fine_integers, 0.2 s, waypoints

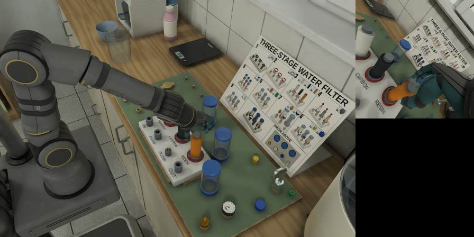R 445 -87 154, 0 0 -100, 98 18 0, 50, tips 13 8 104, 18 72 105, 3 71 105. Base. Camera 133 -571 822, 32 61 -72, 89 -46 -1
44480,-8679,15399,20151,24069,9,5043,1261,835,10427,1756,7169,10539,287,7109,10467,0,0,0

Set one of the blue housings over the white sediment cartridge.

44486,-8679,15407,20148,24067,6,7002,1267,-210,10415,1754,8073,10523,288,8056,10460,3,-2,0
